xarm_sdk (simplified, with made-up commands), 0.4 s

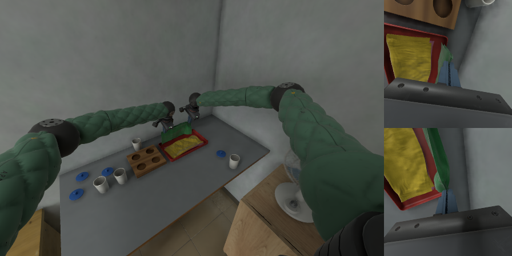R 1017 -379 136, 33 8 -94, 92 21 34, 2. L 970 -184 135, 34 8 -94, 91 21 35, 2. Base. Camera 153 -40 745, 75 -31 -59, -38 -92 0
right.set_servo_cartesian([1016.6, -379.3, 135.7, 160.0, -0.2, 103.1])
right.set_gripper_position(15)
left.set_servo_cartesian([970.1, -183.8, 134.7, 159.8, -0.2, 103.2])
left.set_gripper_position(16)
base.move(0.0, 0.0, 0.0)

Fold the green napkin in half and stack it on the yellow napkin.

right.set_servo_cartesian([993.6, -385.4, 123.8, 159.5, 0.1, 103.1])
right.set_gripper_position(8)
left.set_servo_cartesian([947.7, -189.1, 122.1, 159.7, -0.2, 103.3])
left.set_gripper_position(2)
base.move(0.2, 0.0, 0.0)
